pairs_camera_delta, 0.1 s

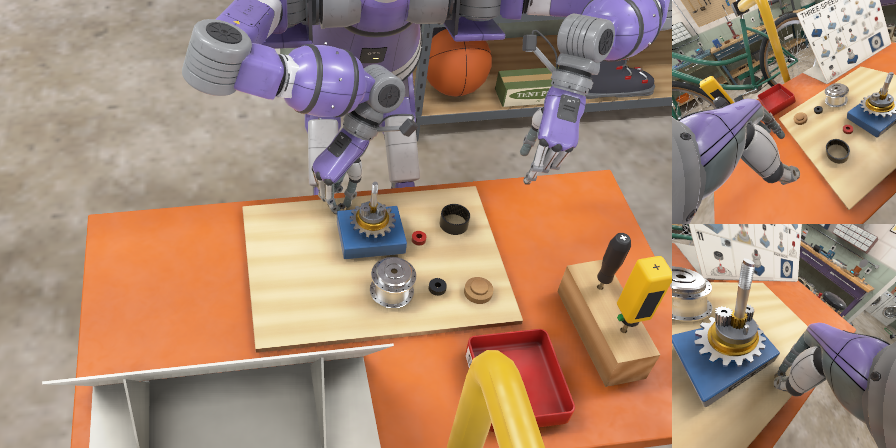R 10 -35 1485, 5 74 67, -81 42 -40, 1, tips 15 35 124, 16 59 125, 7 44 68, -10 40 60. L 323 -102 1381, -28 62 73, 7 -75 66, 34, tips 15 -13 124, 15 -80 125, 6 -44 74, -10 -40 65. Camera 1119, 2 -66 -75

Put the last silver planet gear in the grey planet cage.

R: position x=+0 y=-1 z=-1 grip=-1 thumb thumb_x=+1 thumb_y=+7 thumb_z=-3 index index_x=+1 index_y=-7 index_z=-3 middle middle_x=+0 middle_y=+0 middle_z=-3 ring ring_x=+0 ring_y=+1 ring_z=-2 | L: position x=+0 y=+0 z=+0 grip=+1 thumb thumb_x=+0 thumb_y=+0 thumb_z=+0 index index_x=+0 index_y=+0 index_z=+0 middle middle_x=+0 middle_y=+1 middle_z=-1 ring ring_x=+0 ring_y=+0 ring_z=-1
